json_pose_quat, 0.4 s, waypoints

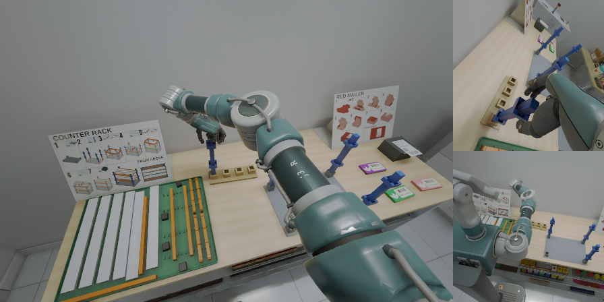R 665 -95 1115, 0 0 -100, -15 -99 0, 51, tips 15 14 124, 24 80 125, 6 80 125, -10 41 66, -21 39 60. Base. Head -15 46. Camera 134 -22 1606, 67 -18 -72, -25 -97 0
{"arm": {"position": [0.665, -0.095, 1.115], "rotation": [0.000, -0.997, 0.076, -0.001], "gripper": 0.051, "thumb": [0.015, 0.014, 0.124], "index": [0.024, 0.080, 0.125], "middle": [0.006, 0.080, 0.125], "ring": [-0.010, 0.041, 0.066], "little": [-0.021, 0.039, 0.060]}, "base": [0.000, 0.000, 0.000], "head": [-0.257, 0.803]}

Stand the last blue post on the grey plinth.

{"arm": {"position": [0.665, -0.094, 1.100], "rotation": [0.001, -0.997, 0.076, -0.001], "index": [0.024, 0.079, 0.126], "middle": [0.006, 0.081, 0.125], "little": [-0.021, 0.039, 0.059]}}
